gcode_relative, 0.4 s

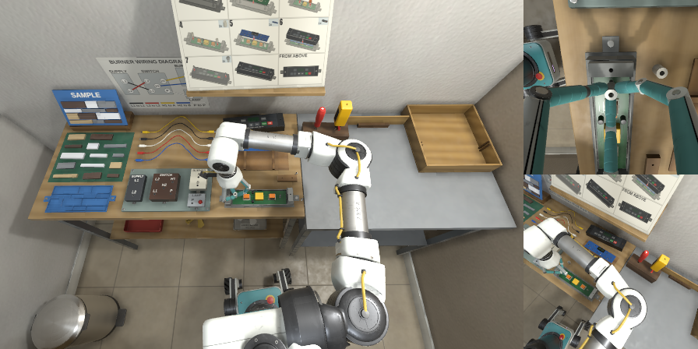R 472 37 49, 0 -2 -100, 78 -62 1, 11, tips 0 -11 198, 10 6 198, -10 6 199. Camera 106 -13 954, 43 -6 -90, -15 -99 0

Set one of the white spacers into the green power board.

G91 G1 X0.3 Y0.4 Z-9.2 A0.0 B0.0 C0.0 S0.0
